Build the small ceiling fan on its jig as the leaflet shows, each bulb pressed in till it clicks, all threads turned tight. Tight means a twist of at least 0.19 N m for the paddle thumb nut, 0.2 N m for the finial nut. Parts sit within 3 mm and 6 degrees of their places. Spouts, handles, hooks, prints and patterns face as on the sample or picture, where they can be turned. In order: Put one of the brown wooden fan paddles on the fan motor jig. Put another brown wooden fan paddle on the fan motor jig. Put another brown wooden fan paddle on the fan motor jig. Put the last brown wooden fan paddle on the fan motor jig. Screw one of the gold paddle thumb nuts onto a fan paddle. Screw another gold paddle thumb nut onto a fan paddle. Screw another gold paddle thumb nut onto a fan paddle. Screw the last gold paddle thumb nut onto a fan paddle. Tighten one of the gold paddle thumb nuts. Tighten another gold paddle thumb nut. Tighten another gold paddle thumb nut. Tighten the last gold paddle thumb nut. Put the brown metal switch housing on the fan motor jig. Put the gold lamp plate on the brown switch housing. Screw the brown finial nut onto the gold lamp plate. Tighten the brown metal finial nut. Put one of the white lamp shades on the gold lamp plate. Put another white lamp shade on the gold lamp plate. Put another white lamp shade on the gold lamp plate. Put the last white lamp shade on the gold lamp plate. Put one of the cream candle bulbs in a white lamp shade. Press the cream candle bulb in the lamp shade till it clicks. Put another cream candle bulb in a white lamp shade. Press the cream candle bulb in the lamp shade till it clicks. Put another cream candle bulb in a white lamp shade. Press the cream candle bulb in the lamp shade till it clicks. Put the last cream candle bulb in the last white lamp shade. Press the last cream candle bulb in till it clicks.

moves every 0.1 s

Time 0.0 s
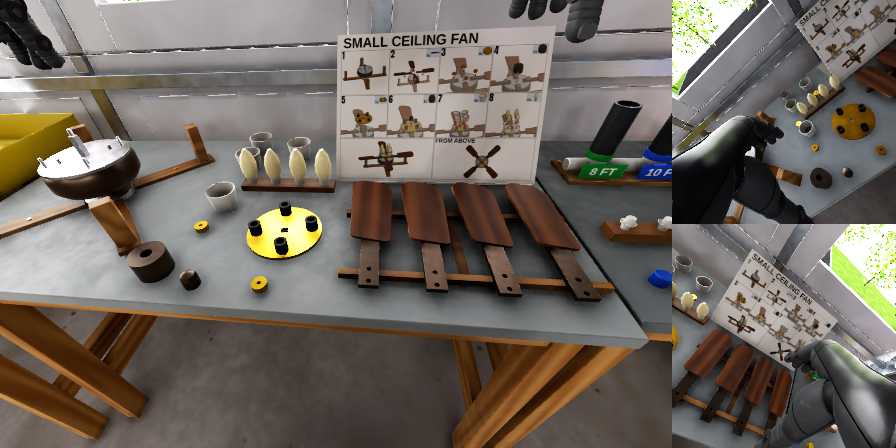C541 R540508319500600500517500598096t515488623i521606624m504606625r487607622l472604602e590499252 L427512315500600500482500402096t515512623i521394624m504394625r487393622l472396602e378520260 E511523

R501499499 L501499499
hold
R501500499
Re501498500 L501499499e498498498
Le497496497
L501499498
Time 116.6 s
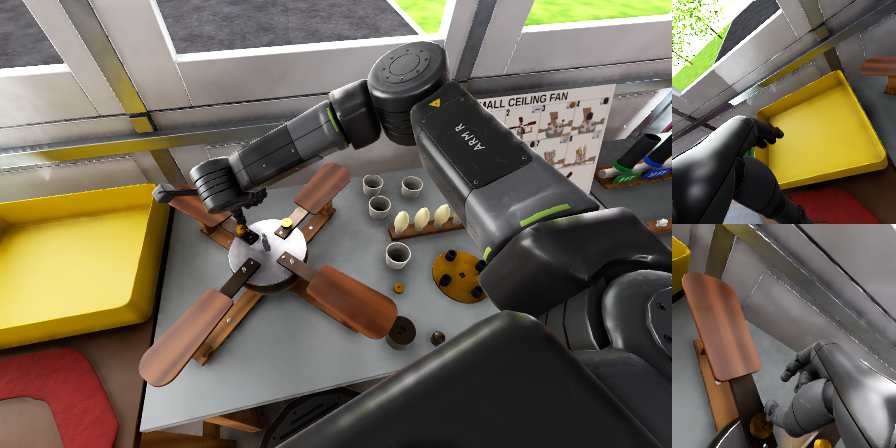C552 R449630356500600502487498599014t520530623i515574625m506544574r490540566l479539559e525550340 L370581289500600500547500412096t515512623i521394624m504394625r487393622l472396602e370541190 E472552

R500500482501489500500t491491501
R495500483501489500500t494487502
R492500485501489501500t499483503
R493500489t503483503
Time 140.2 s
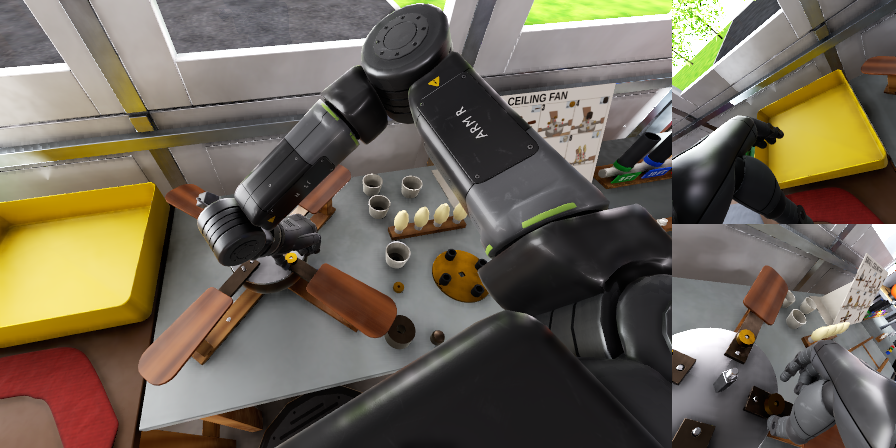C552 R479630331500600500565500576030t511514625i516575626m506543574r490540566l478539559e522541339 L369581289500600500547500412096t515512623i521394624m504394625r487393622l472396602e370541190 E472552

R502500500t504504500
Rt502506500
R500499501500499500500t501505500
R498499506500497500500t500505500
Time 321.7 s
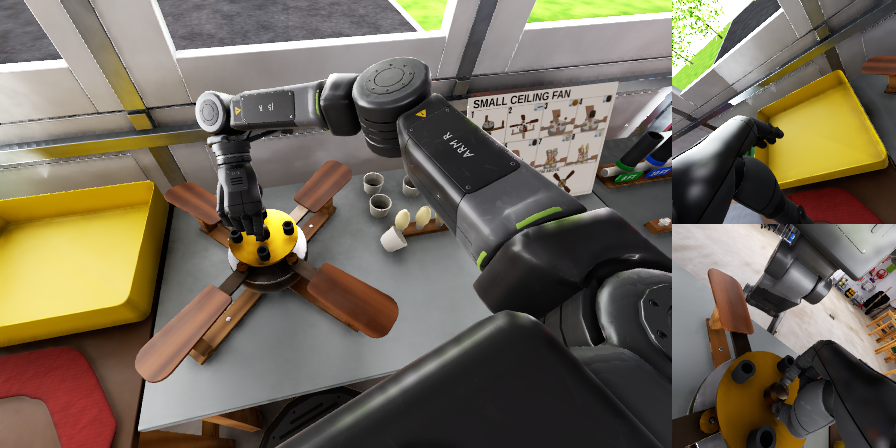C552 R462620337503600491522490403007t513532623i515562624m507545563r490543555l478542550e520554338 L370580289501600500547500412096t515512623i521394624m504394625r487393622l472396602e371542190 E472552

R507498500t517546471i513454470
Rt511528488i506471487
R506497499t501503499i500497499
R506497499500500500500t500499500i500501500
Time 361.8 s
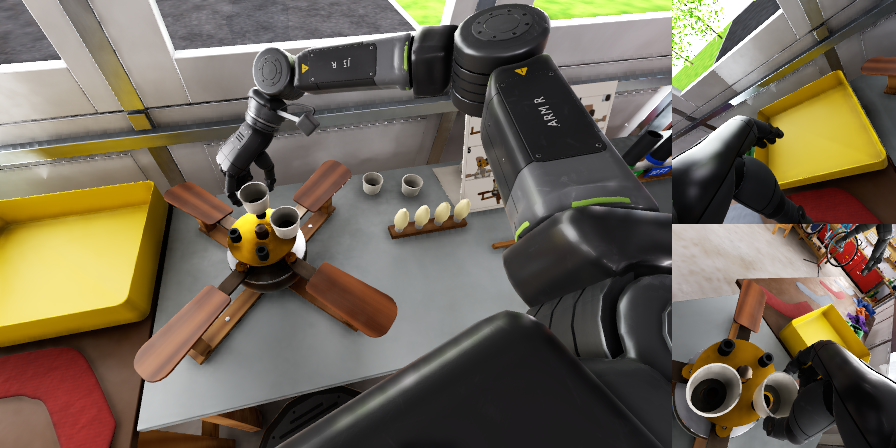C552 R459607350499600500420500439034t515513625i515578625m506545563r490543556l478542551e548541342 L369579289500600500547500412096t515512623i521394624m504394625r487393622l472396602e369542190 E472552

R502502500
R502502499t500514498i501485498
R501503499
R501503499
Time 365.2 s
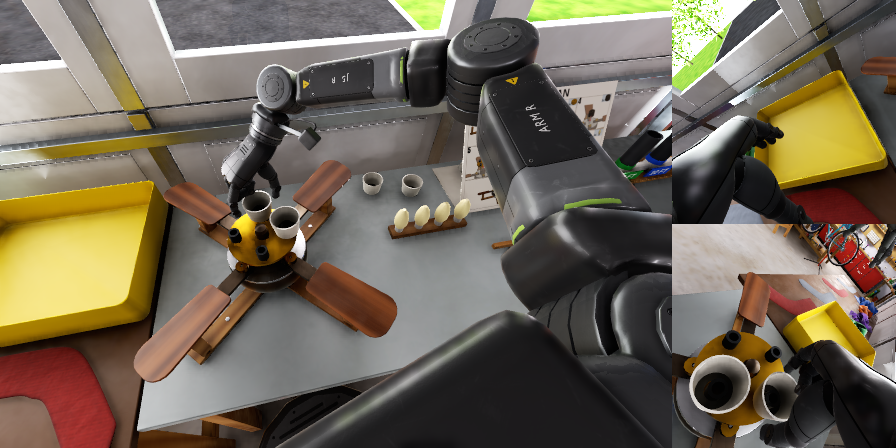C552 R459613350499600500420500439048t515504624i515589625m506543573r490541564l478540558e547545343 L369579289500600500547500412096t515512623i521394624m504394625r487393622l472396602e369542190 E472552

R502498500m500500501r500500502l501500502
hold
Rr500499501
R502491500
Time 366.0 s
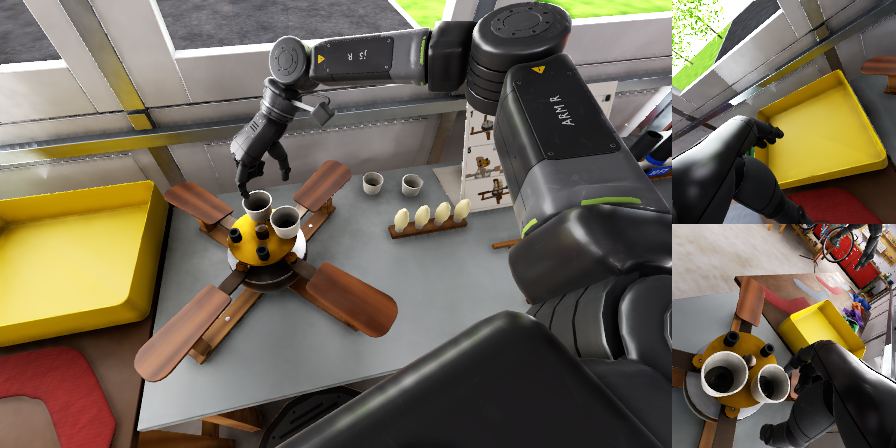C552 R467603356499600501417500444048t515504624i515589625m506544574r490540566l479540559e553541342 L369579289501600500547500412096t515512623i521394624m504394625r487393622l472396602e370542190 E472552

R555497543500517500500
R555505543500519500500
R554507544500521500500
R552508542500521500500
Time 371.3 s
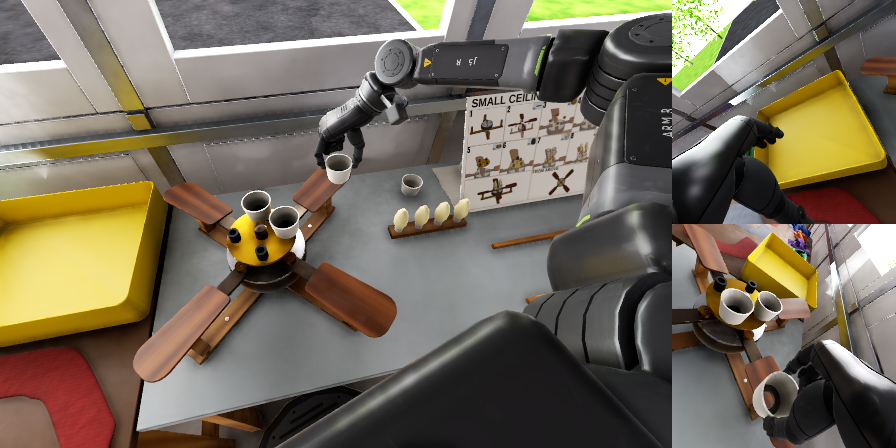C552 R499605370500600501400500494033t515513625i515578626m506545563r490541557l478542551e585539332 L369579289500600500547500412096t515512623i521394624m504394625r487393622l472396602e369542190 E472552

R460477448499489500500t500509499i500491499
R460476448499490500500t500511499i500489499
R460476447499490500500t501513498i501487498
R461478447500490501500
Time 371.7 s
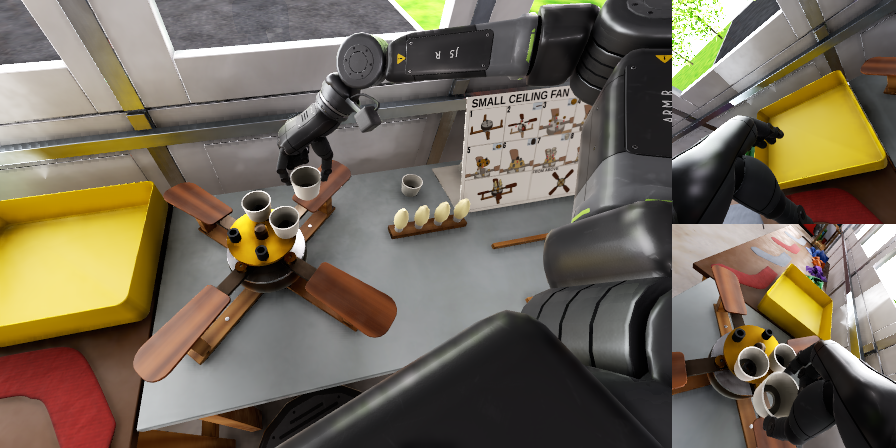C552 R483597350500600500402500480034t515513624i515578625m506545563r490543556l478542551e579533334 L369579289500600500547500412096t515512623i521394624m504394625r487393622l472396602e369542190 E472552

R460480447500489501500t501512499i502488499e468478506
R461490448500491500500t500511499i501489499
R463501451500493500500
R475519465499496500500
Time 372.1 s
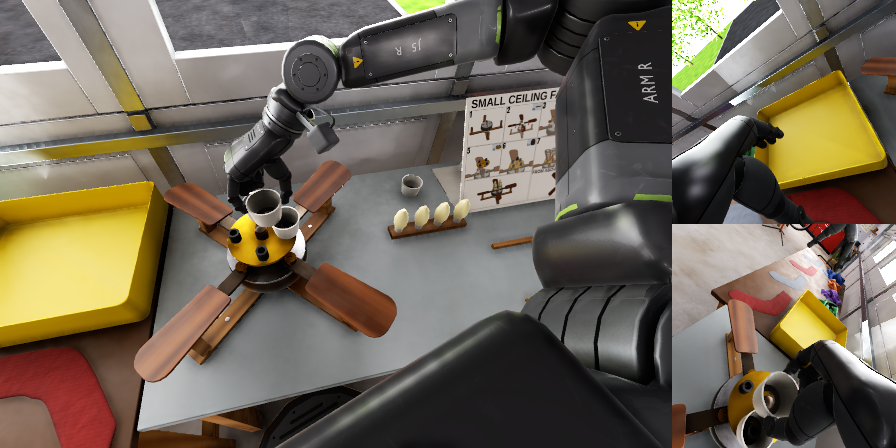C552 R468593329501600501405501468034t515513624i515578626m506545563r490543556l478542551e565525337 L369579289500600500547500412096t515512623i521394624m504394625r487393622l472396602e369542190 E472552

R487531481i501490498
R497533494t501510499i501490499
R501527499
R502515500t501514498i501486498
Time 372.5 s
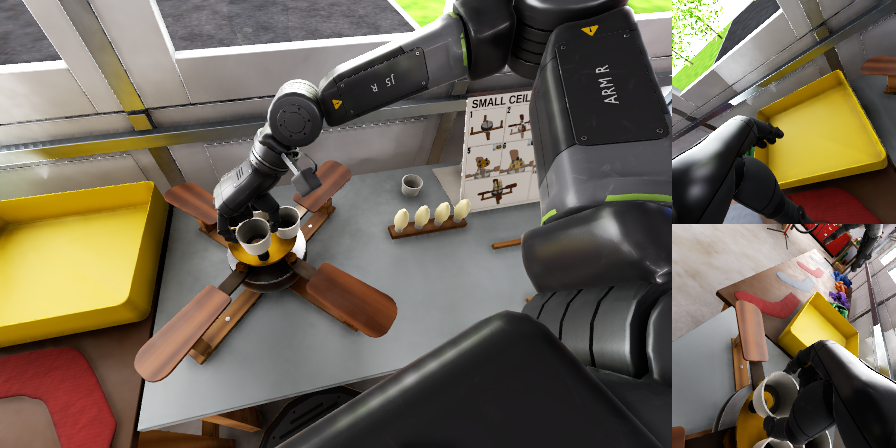C552 R464604324500600500406500467034t515513624i515579625m506545563r490543556l478542551e558528339 L369579289500600500547500412096t515512623i521394624m504394625r487393622l472396602e369542190 E472552

Rt501515498i501485498
Rt501516498i501484497
Rt501514499i502485498
Rt501513499i502486498
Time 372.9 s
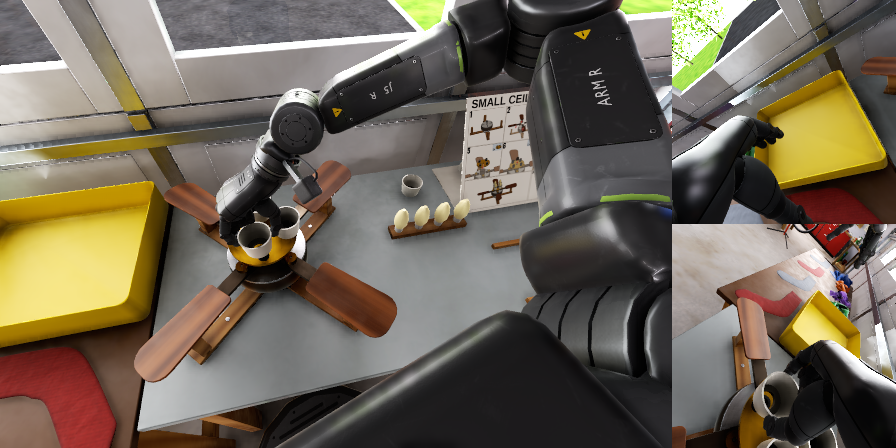C552 R464606324500600500406500467033t515513624i515578625m506545563r490543556l478542551e558529339 L369579289500600500547500412096t515512623i521394624m504394625r487393622l472396602e369542190 E472552

Rt500512499i501488499
hold
R502499501
Rt501511499i501489499
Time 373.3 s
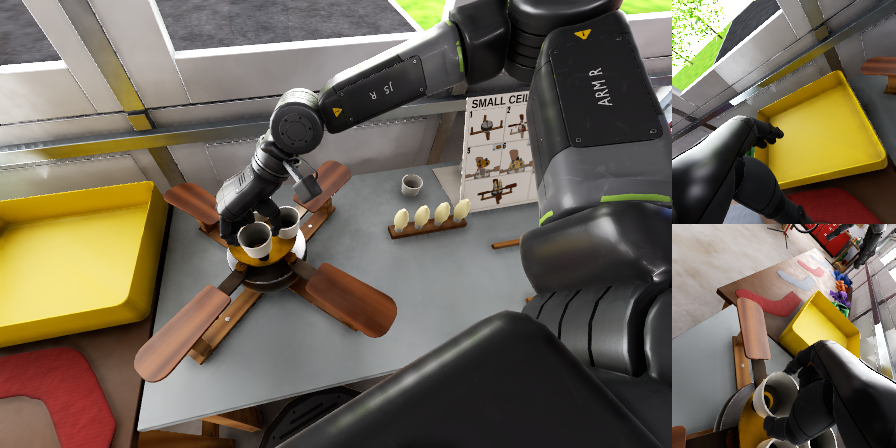C552 R464606324500600500406500467034t515513624i515578626m506545563r490543556l478542551e558529339 L369579289500600500547500412096t515512623i521394624m504394625r487393622l472396602e369542190 E472552

Rt501509499i501490499
R502499500t501508499i501492499
Rt501507499m500500501r500500501
Rt500508499l500499501
R502500499t500513499i501488498
R502502499501500501500t500516498i501486498
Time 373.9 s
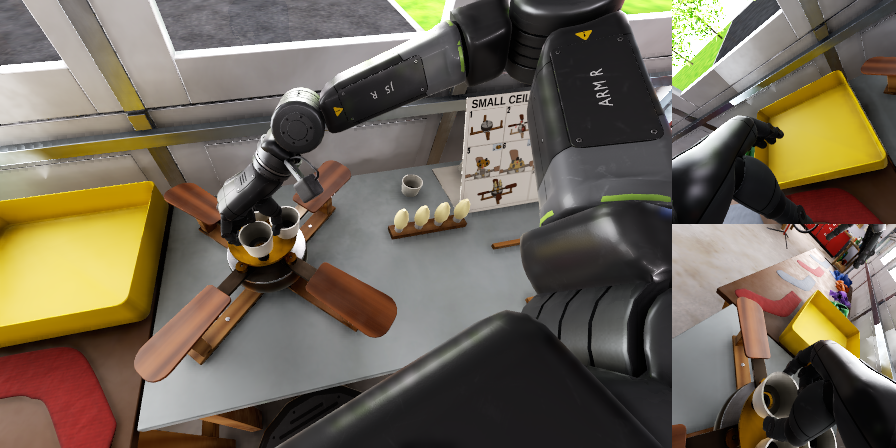C552 R465606325500600500406500467034t515513624i515578625m506545564r490543557l478541552e558529339 L369579289500600500547500412096t515512623i521394624m504394625r487393622l472396602e369542190 E472552

R502503499t501517498i501485498r500500499l501501499
R502502500t501516498m500500499
R501502500t501514499i501486498
R501502500t501513499i501488498
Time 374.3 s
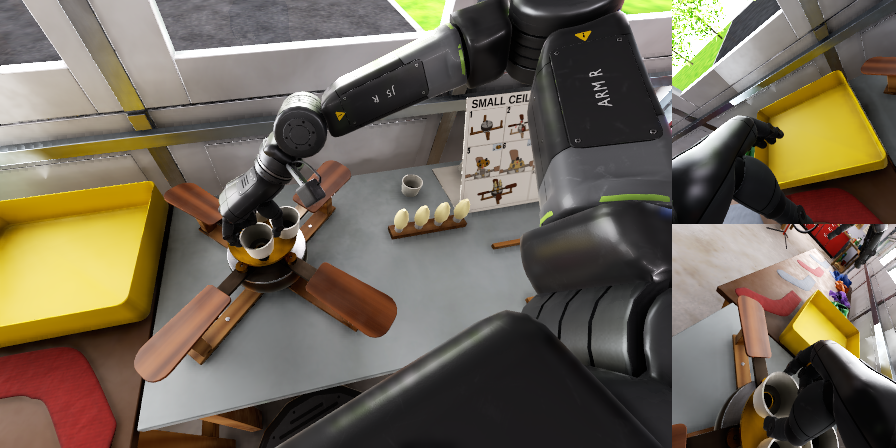C552 R465607325499600501406500467033t515513624i515578625m506545563r490543556l479542551e559529339 L369579289500600500547500412096t515512623i521394624m504394625r487393622l472396602e369542190 E472552

R501503500t501511499i501489499
R502504500t501510499i502491499
R502505500i501491499
R501505500t500509499
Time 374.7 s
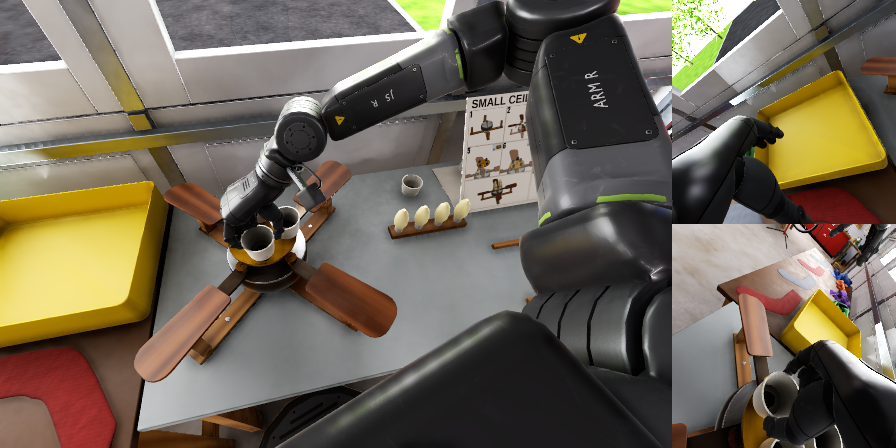C552 R465609325499600501406500467034t515513624i515578625m506545563r490543556l479542551e558530340 L369579289500600500547500412096t515512623i521394624m504394625r487393622l472396602e369542190 E472552

R501505500t501512499i501488499
R501505500t501515498i502486498
R501505499t501514498
R501504499t501513499i501487498
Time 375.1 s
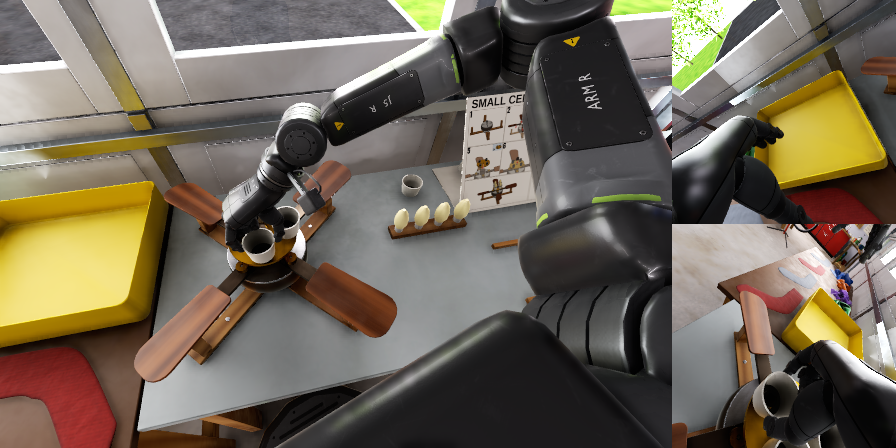C552 R465611325499600501406500467033t515513624i516578626m506545563r490543556l479542551e557531340 L369579289500600500547500412096t515512623i521394624m504394625r487393622l472396602e369542190 E472552

R502504499t500512499i500488498
R502503500i500489498
R502502500t501511499i501490499
hold
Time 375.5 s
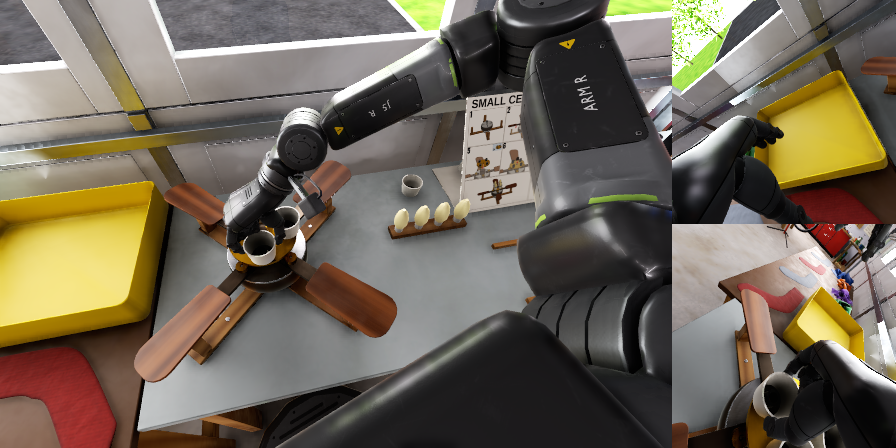C552 R465613325499600501406500467034t515513624i515578625m506545563r490543556l479542551e557531340 L369579289500600500547500412096t515512623i521394624m504394625r487393622l472396602e369542190 E472552

R501500500t501513499i502488499
Rt501514498i501486498
Rt501516498i501485498
R501499500t501515498
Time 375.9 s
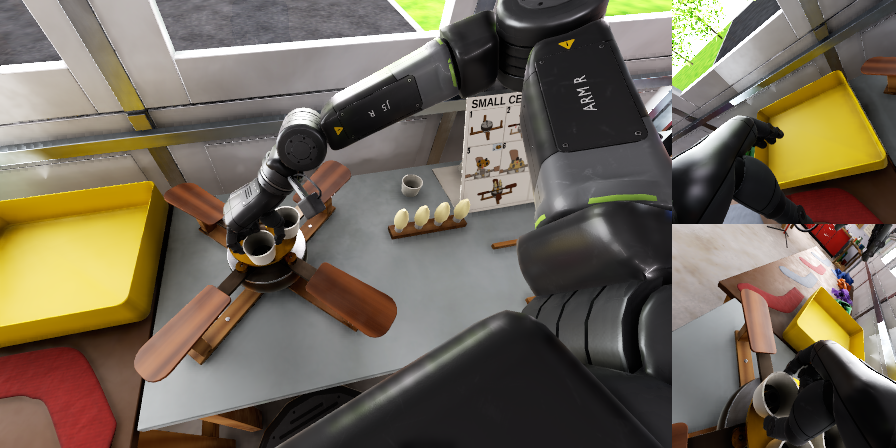C552 R465613325499600501406500467033t515514624i515578625m506545563r490543556l479542551e557531340 L369579289500600500547500412096t515512623i521394624m504394625r487393622l472396602e369542190 E472552

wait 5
R502499499t500509499i501491499
Rt500501500i500498500
Rt500499500i500501500
Rt500499500i500502500
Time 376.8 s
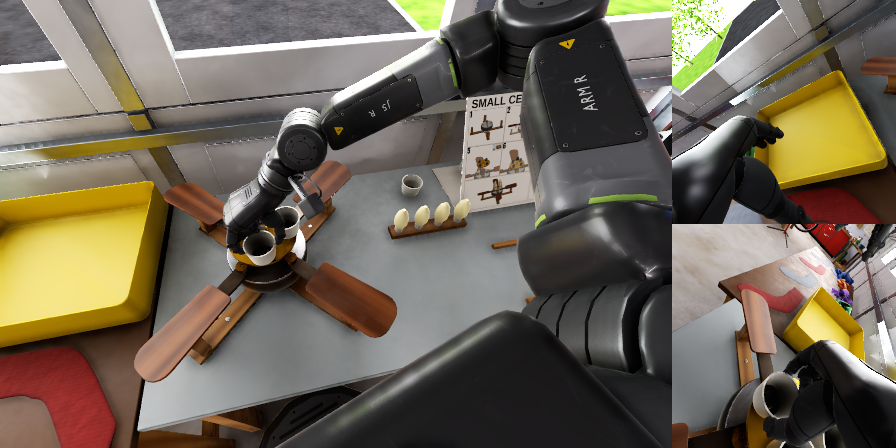C552 R465613324499600501406500467036t515512624i515580625m506545563r490543556l479542551e557531340 L369579289500600500547500412096t515512623i521394624m504394625r487393622l472396602e369542190 E472552

Rt500498500i500502500
Rt500498500i500502500
Rt500493500i500507500m500499503r500499502l500499502
Ri500508500m500499506r500497504l500499503
Rm500500507r500498506l501498506
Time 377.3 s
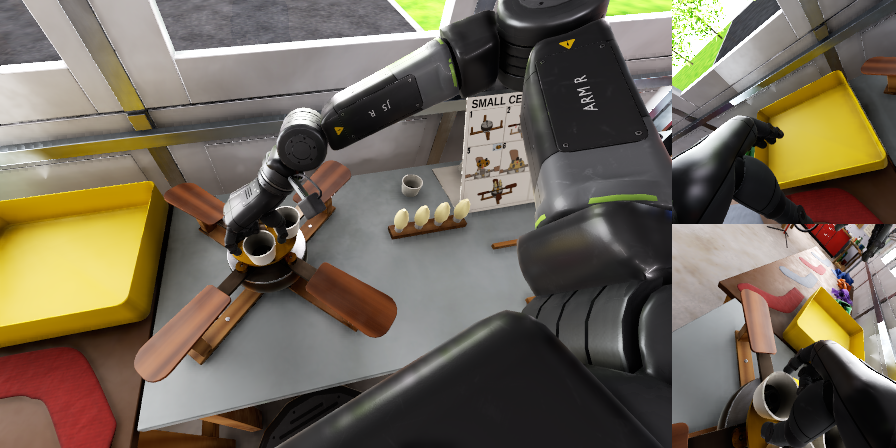C552 R465613324499600501406500467046t515505624i515588626m506544567r490541559l478541553e557531340 L369579289500600500547500412096t515512623i521394624m504394625r487393622l472396602e369542190 E472552

Rm500500506r500499503l500499504
Rm500500505r500500502l500500503
Rm500499504r500500502l500500502
hold
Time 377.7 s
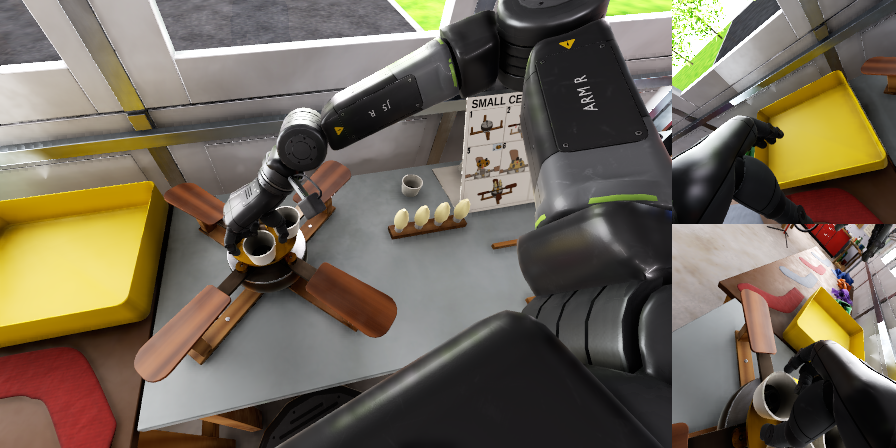C552 R465613324499600501406500467047t515504624i515589625m506543573r490540563l478540558e557531340 L369579289500600500547500412096t515512623i521394624m504394625r487393622l472396602e369542190 E472552

R501498500r500500502
Rr500500502l500500501
Rr500500502
R502493500r500500502l500499501
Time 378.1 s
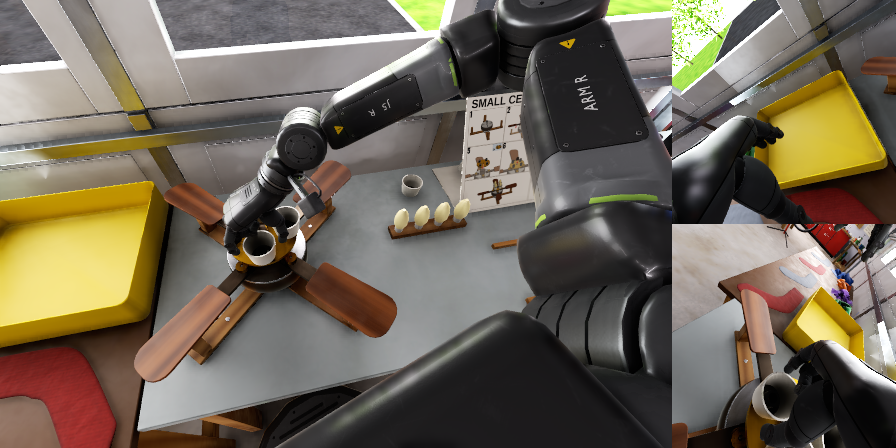C552 R465613325499600501406500467047t515504624i515589625m506543574r490540565l478540559e557531340 L369579289500600500547500412096t515512623i521394624m504394625r487393622l472396602e369542190 E472552

R502479500
R507467504
R519462515500502500500
R534469528500506500500
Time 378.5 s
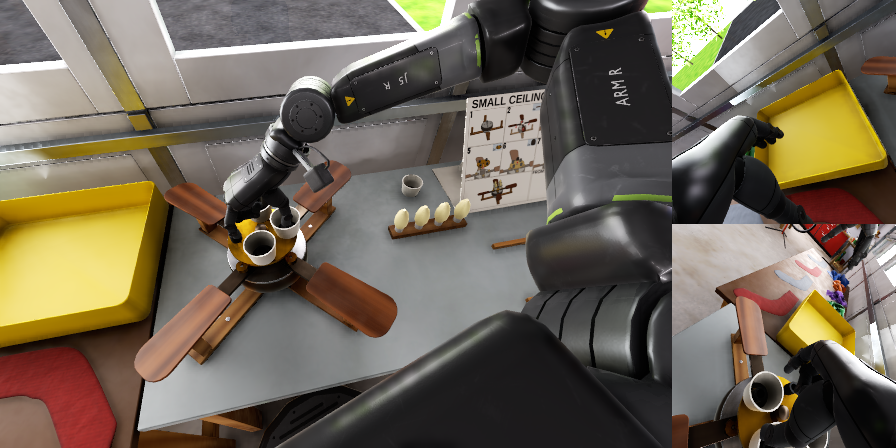C552 R469601328499600501405500468047t515504624i515589625m506543574r490540566l478539559e563528338 L369579289501600500547500412096t515512623i521394624m504394625r487393622l472396602e370542190 E472552

R546485538500511500500
R551503543500515500500
R552515544500518500500
R552518545500519500500
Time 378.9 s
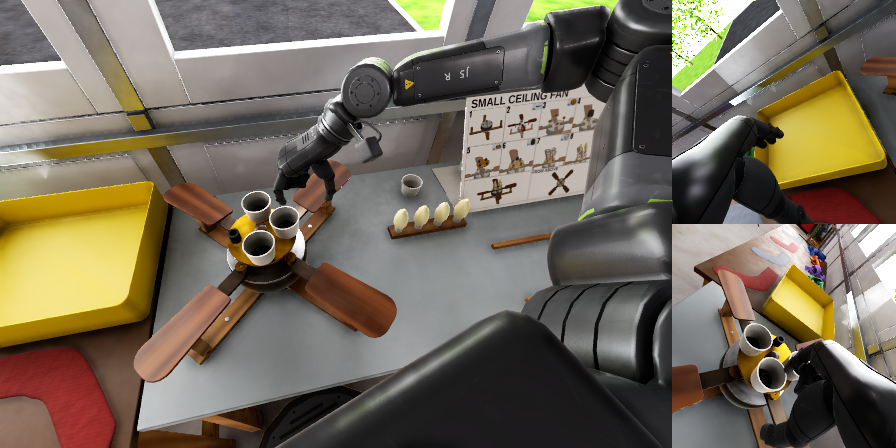C552 R488602345499600501401499489047t515504624i515589625m506543574r490540566l478539559e582532332 L369579289500600500547500412096t515512623i521394624m504394625r487393622l472396602e369542190 E472552

R551519543500519499500
R551519543500519499500
R550519543500519499500
R550519544500519500500
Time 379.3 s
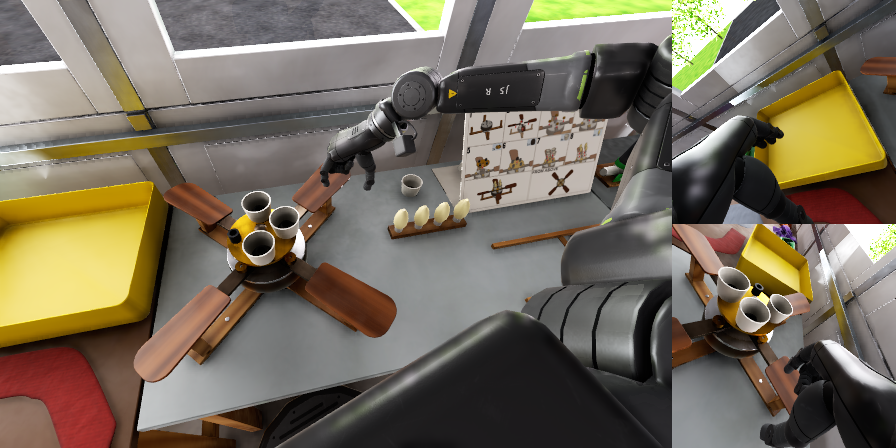C552 R508610362500600500401500515047t515504624i515589625m506543574r490540566l478539559e596539326 L369579289500600500547500412096t515512623i521394624m504394625r487393622l472396602e369542190 E472552

R551519545500519500500
R551519544500519500500
R551519544500519499500e513517491
R550519543501519499500
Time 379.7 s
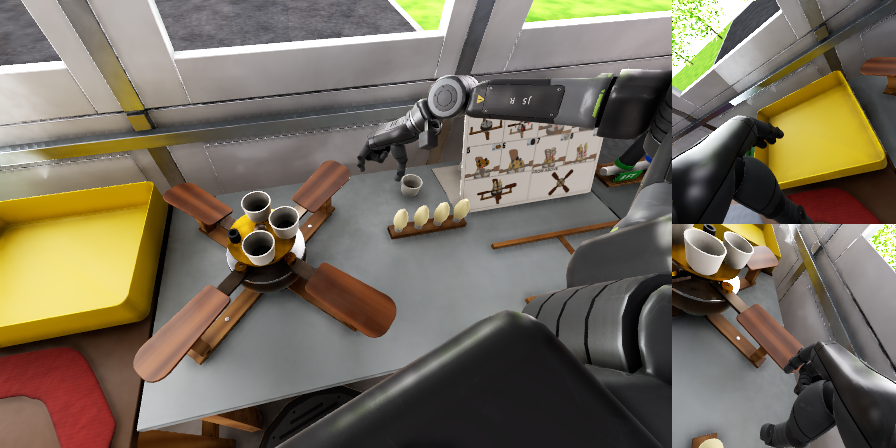C552 R527618380500600500408500539047t515504624i515589625m506543574r490540566l478539559e602545321 L369579289500600500547500412096t515512623i521394624m504394625r487393622l472396602e369542190 E472552

R550520544501519500500
R549521543501518500500
R547523541500517500500
R543527537500514500500
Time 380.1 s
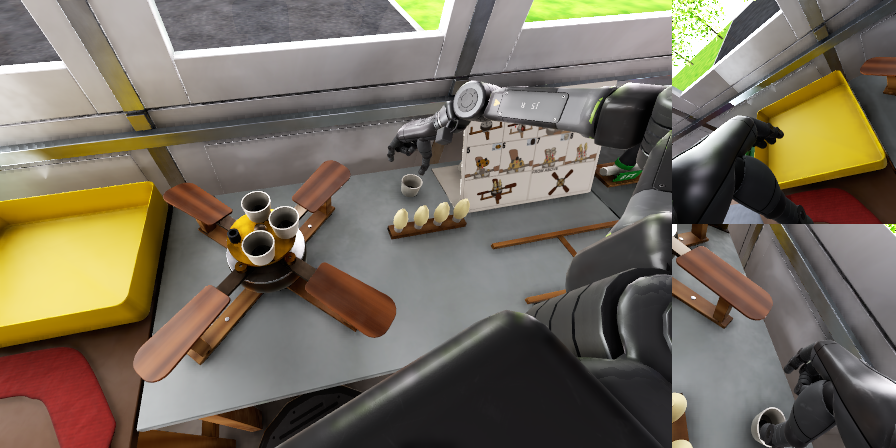C552 R546627396499600500420500560047t515504624i515589625m506543574r490540566l478539559e603549321 L369579289500600500547500412096t515512623i521394624m504394625r487393622l472396602e369542190 E472552

R533531529500509500500
R521532519501504499500
R510529509
R503521503
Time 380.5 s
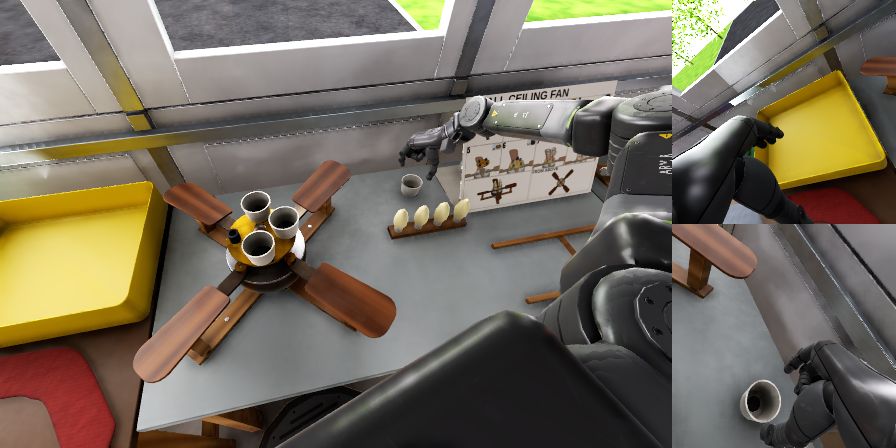C552 R554639403500600500424500565047t515504624i515589625m506543574r490540566l478539559e598555324 L369579289500600500547500412096t515512623i521394624m504394625r487393622l472396602e369542190 E472552

R500511499
R499503499
hold
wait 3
R499499499
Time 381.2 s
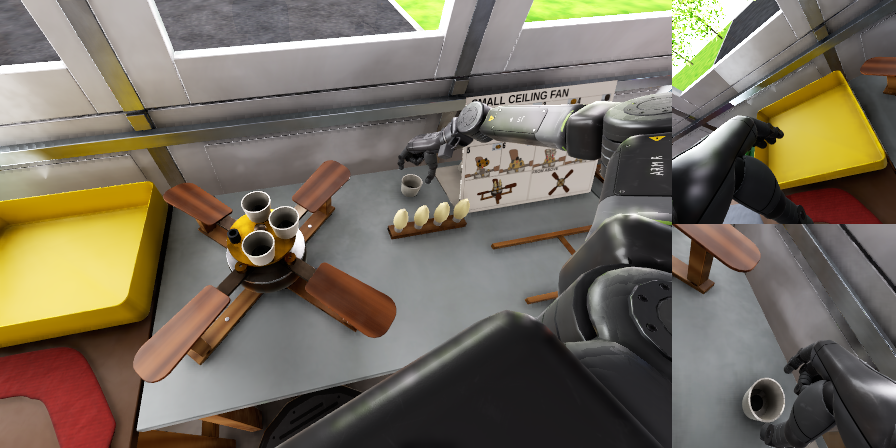C552 R554641403500600500424500565047t515504624i515589625m506543574r490540566l478539559e597556325 L369579289500600500547500412096t515512623i521394624m504394625r487393622l472396602e369542190 E472552

R498498498
hold
hold
hold
R500507500
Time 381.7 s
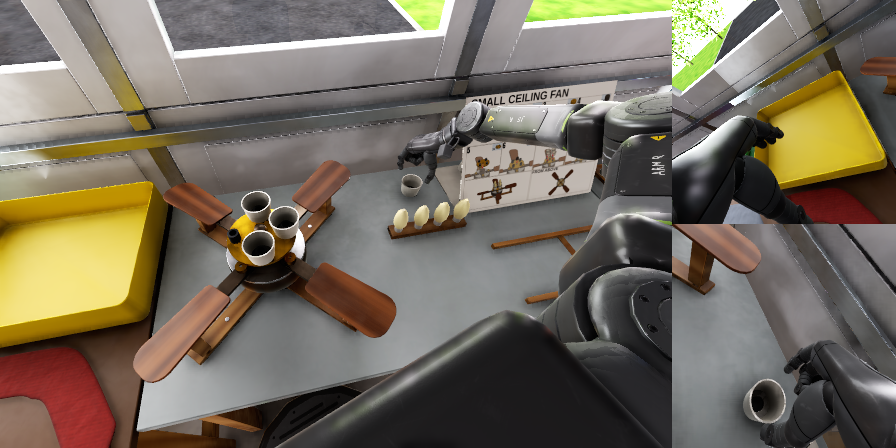C552 R554641403500600500424500565047t515504624i515589625m506543574r490540566l478539559e597556325 L369579289500600500547500412096t515512623i521394624m504394625r487393622l472396602e369542190 E472552

R500514500
R499518499
R499515499
R499512499
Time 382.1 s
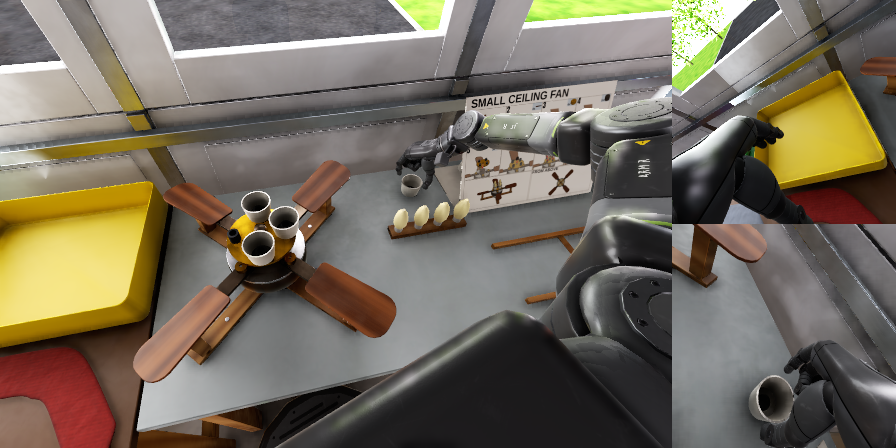C552 R554647403500600500424500565047t515504624i515589625m506543574r490540566l478539559e595559326 L369579289500600500547500412096t515512623i521394624m504394625r487393622l472396602e369542190 E472552

R501509500
R500505499
hold
hold
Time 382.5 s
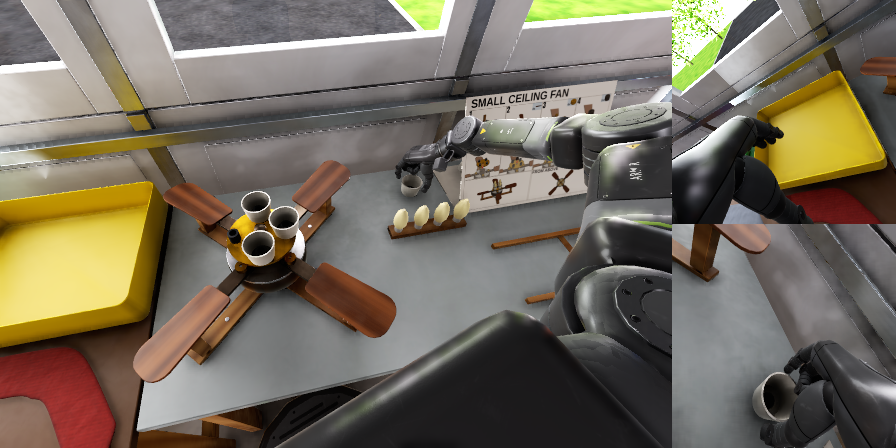C552 R554649403500600500424500565047t515504624i515589625m506543574r490540566l478539559e595561327 L369579289500600500547500412096t515512623i521394624m504394625r487393622l472396602e369542190 E472552

hold
R500499500t500503500i500498500
Rt500509500i500492500
Rt500502500i500499500
Rt501506500i501495500m500500499r500500499
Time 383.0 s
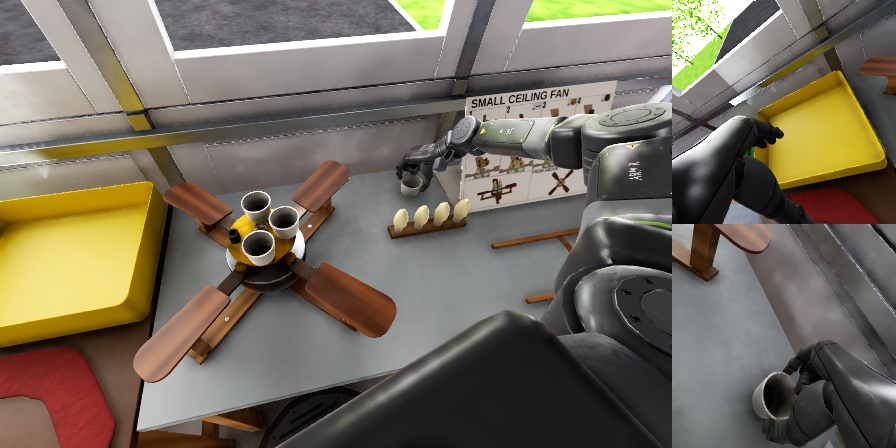C552 R554649403500600500424500565040t515509624i515585626m506543574r490540566l478539559e595561327 L369579289500600500547500412096t515512623i521394624m504394625r487393622l472396602e369542190 E472552

Rt500501500i500498500m500500501r499500500
Rt500504500i500496500r500500501
Rt500504500i500495500r500500501
hold
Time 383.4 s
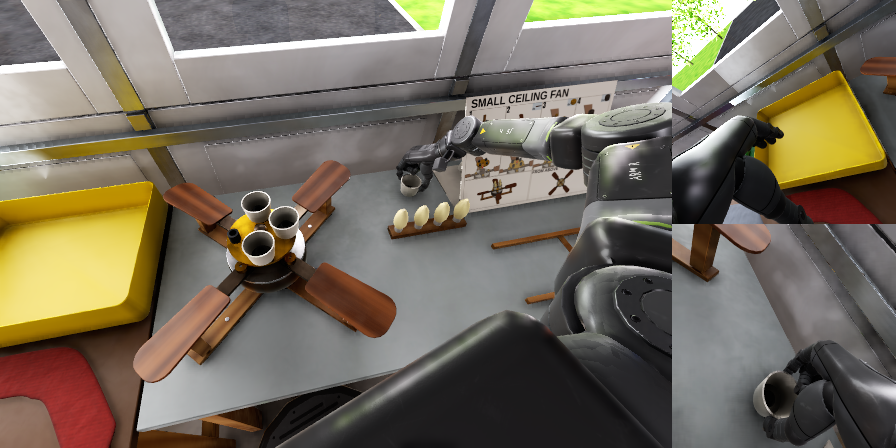C552 R554649403500600500424500565034t515513624i515581626m506543575r490540566l478539559e595561327 L369579289500600500547500412096t515512623i521394624m504394625r487393622l472396602e369542190 E472552

Rt500504500i500495500m500500499r500500499
Rt501510499i501490499m500500497r500500497l501501498
R500497499t501514498i501486498
R500486499m500500497r500500497l501501497
R500471499t501516498i502485498m500500497r500500497
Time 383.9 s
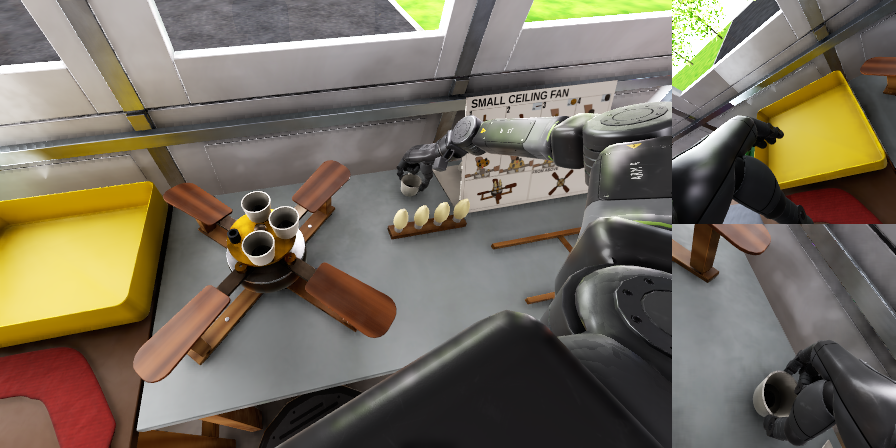C552 R554648403500600500424500565032t515514624i515579625m506543572r490540564l479540557e595560326 L369579289500600500547500412096t515512623i521394624m504394625r487393622l472396602e369542190 E472552

R497453498m500500497r500500497l500500498
R493443495500498500500m500500497r500500497l500500498
R482441487500491500500i501485498m500500497r500500497l500500498
R470447479499482500500e507481495
